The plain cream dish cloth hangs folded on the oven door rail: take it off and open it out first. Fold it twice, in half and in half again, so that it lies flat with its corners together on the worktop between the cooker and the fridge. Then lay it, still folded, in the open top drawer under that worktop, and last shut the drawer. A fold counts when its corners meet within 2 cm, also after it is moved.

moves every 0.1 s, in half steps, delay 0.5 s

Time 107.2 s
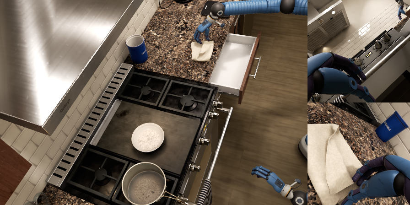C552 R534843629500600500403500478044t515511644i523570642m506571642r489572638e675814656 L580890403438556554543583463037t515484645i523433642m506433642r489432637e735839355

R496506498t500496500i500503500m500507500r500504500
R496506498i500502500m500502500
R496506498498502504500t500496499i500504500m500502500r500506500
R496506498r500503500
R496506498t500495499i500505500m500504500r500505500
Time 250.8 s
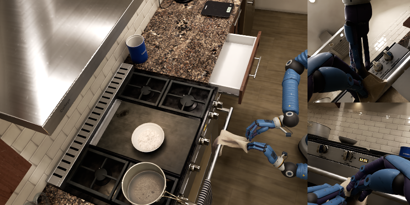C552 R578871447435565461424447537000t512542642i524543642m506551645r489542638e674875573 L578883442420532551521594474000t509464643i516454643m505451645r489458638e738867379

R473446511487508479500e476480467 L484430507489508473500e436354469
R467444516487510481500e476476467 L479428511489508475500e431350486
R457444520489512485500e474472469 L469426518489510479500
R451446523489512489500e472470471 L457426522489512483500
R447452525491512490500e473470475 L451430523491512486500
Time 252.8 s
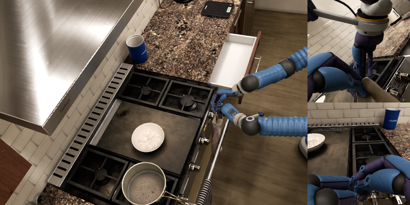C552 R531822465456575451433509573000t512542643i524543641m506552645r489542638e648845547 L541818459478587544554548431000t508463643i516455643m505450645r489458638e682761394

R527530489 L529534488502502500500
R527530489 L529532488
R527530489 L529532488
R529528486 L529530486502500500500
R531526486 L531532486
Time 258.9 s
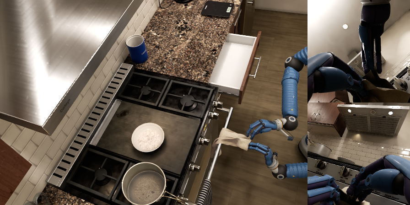C552 R579872449417543465448418523000t508544641i521537639m506553647r489542638e675875580 L576880442415485551482598499000t508464643i516455643m505451645r489458638e730875404

R504498500500500498500 L504498500499500486500
R506498498498500494500 L508500500499500472500
R508496498498500494500 L512500497496500468500
R508498498498500494500 L512500497496498468500
R506500498498500494500 L508500498498498468500
R506500498498500494500 L508502498498500468500
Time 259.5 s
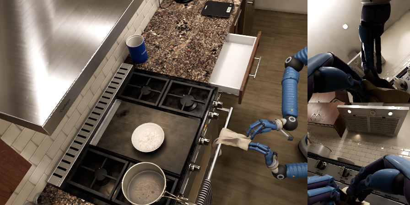C552 R579872449417542465448418523000t508544641i522536639m506553647r489542638e675875580 L576881442415486551484599499000t508464643i516455643m505451645r489458638e730875404

R506500498498500494500 L508502498496500468500
R506498498498500494500 L508500498496500470500
R506496500498500496500 L506498500499500480500
hold
hold
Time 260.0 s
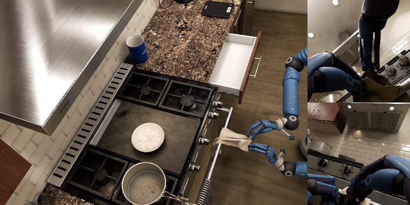C552 R581873449419546464444421525000t508544641i522536639m506553647r489542638e676876579 L578883442414513550514599497000t509464643i516455643m505451645r489458638e742877394

L502498502
hold
hold
hold
L502496502
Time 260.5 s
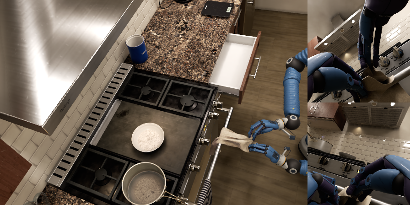C552 R582873449421549463441424526000t509544641i522536639m506553647r489542638e677876579 L579885441418529550531595495000t509464643i516455643m505450645r489458638e746875386

hold
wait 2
R506502500502498508500 L500498500508502504500
R510506499505498518500 L498500500518504505500
R510510499507498520500 L498502502522506505500
R510508499507498520500 L498500502524506507500
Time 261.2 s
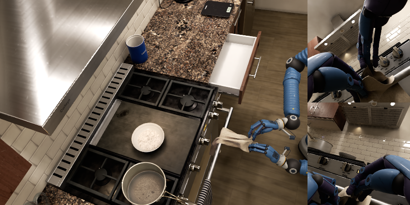C552 R582873449421549463441424526000t509544641i522536639m506553647r489542638e677876579 L579885441418529550531595495000t509464643i516455643m505450645r489458638e746875386

R510508499507498522500e494494504 L498500502524506507500
R510510499507496522500 L498502502524506507500
R508508500507496520500 L496500502524506507500
R510508499507498518500 L498502502520504505500
R506502500505500512500 L500498502512502503500
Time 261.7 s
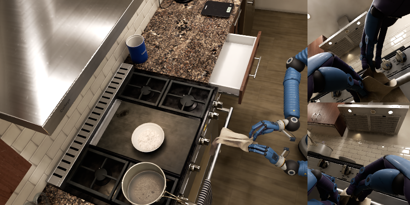C552 R583874449418543463447418523000t508544641i522536639m506553647r489542638e678876580 L579885442419523554529596503000t509464643i516455643m505451645r489458638e744876389

R504500500
hold
hold
hold
hold
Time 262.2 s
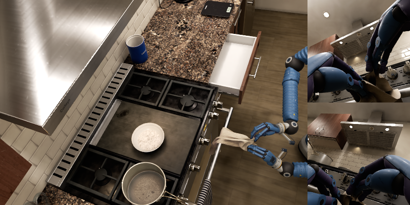C552 R584877448412530464463409516000t508544641i522536639m506553647r489542638e677875581 L578885442421505562524594523000t509464643i516455643m505451645r489458638e740877396

hold
hold
hold
hold
hold
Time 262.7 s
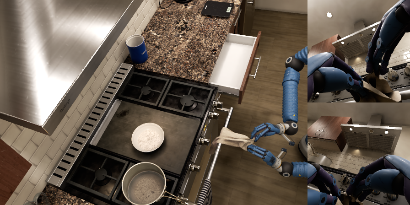C552 R585877448411527464466407515000t508544641i522536639m506553647r489542638e677875581 L578885443422502562523594526000t509464643i516455643m505451645r489458638e739878397

hold
hold
R494476502493500486500 L500478500490500497500
R486454505488502471500 L500460502476498491500
R484446507486502465500e492494496 L500450500469496490500
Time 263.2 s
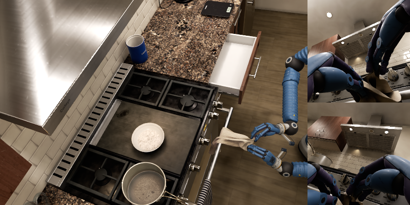C552 R585877448411527464466407515000t508544641i522536639m506553647r489542638e677875581 L578885443422502562523594526000t509464643i516455643m505451645r489458638e739878397

R486448507486502465500 L500452502471496489500
R482448507486502465500 L500452502471498489500
R482450507486502465500 L500452504469498490500
R480450507486502465500e477484487 L498452504469498490500
R478448509486502465500 L494452506471498487500
R471450514486502465500 L486450509475498481500
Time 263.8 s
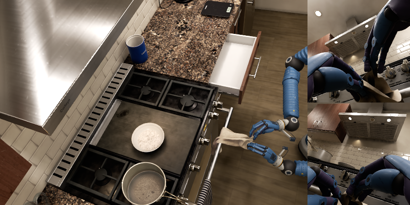C552 R582871449416540463450416522000t509544641i522536639m506553647r489542638e676875581 L577880443421515560528595513000t509464643i516455643m505451645r489458638e742875390

R465452516486500467500 L481448511479500477500
R457454520486500467500 L473448515483500473500
R453458522486500467500e464468492 L467450516484500469500
R453460522486500469500e464466492 L465452518486500471500
R455462524486500471500 L467454514486500471500e418350468
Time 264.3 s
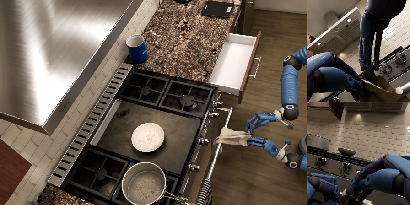C552 R577860451432560457427440532000t509545641i522536639m506554647r489542638e672872579 L576869443423539550538592488000t508464643i516455643m505450645r489458638e741865376

R459470522489500475500 L469464516489500473500e421358486
R461484520491500478500 L469476516491500478500e430382504
R465502518493500484500 L471498516493502486500
R471518514498500492500 L475514511
R477528511500500496500 L478526509
